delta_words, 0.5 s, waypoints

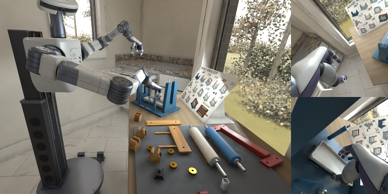R 82 384 972, 17 97 -17, 73 0 68, 53, tips 15 13 124, 24 81 125, 6 81 125, -10 43 56, -22 42 51. L -63 107 1241, 0 100 0, -96 0 -27, 25, tips 15 -19 124, 15 -75 125, 6 -43 74, -10 -41 66, -22 -39 60. Base. Camera 1258, 2 35 94, 100 -4 0

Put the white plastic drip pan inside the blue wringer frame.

R down 10 tipaway 0 close 15t501515498i499493500m500493499r500500500l500500500 L right 0 close 1t500500500i500500500m500500500r500500500l500500500 B500500500
